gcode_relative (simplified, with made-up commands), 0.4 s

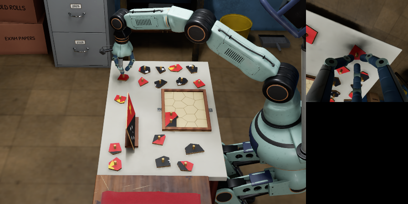R 609 -263 52, 0 0 -100, -15 -99 0, 18, tips 0 -17 147, 15 8 147, -14 9 147. Base. Camera 486 1253 1178, -1 -75 -66, -100 0 1

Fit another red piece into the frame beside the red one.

G91 G1 X0.0 Y-0.1 Z-23.0 A0.0 B0.0 C0.0 S17.7
